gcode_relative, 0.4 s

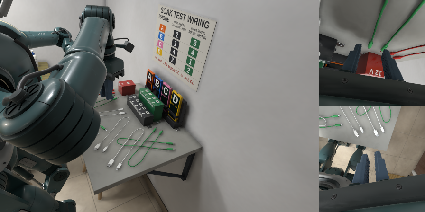R 331 -215 313, 6 3 -100, 44 -90 0, 13. L 467 196 43, 60 22 -77, -34 94 0, 40. Base. Camera 192 -689 606, 49 68 -55, 85 -51 14

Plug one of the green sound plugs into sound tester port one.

T2 G91 G1 X21.8 Y6.8 Z-12.7 A0.0 B-0.1 C-0.3 S19.4
